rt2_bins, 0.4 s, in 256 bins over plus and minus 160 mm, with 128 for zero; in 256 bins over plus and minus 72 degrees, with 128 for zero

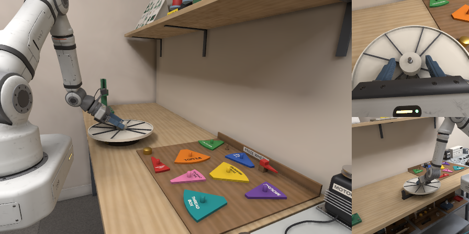R 333 427 82, 81 1 -58, 1 -100 0, 68. Camera 315 -546 374, 27 93 -26, 96 -27 3

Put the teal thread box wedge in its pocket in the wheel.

0 129 124 144 128 128 127 186
